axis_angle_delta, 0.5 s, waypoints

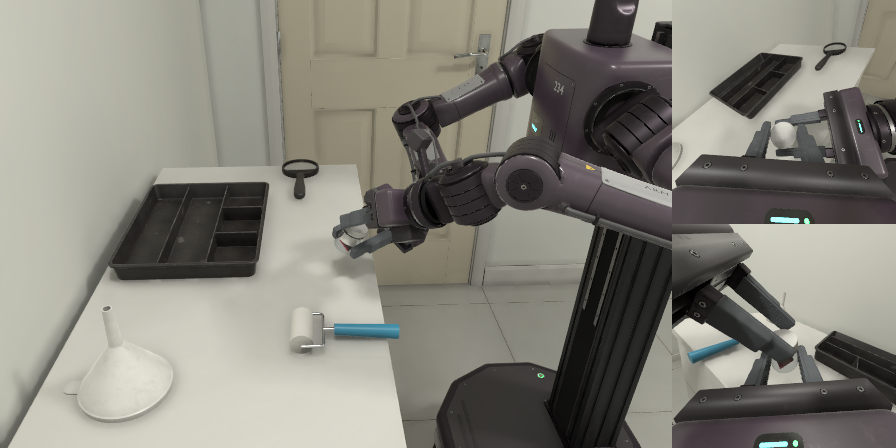R 526 258 73, 82 56 -10, 56 -77 32, 36. L 511 262 110, 62 -60 -51, -78 -54 -31, 37. Camera 575 1001 530, -3 -87 -50, -100 4 0

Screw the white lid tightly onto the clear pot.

right position: 0.0 0.0 0.0; gripper: 5.6
left position: 0.0 0.0 0.0; rotation: 0.68 0.03 0.74 0.2; gripper: 2.8
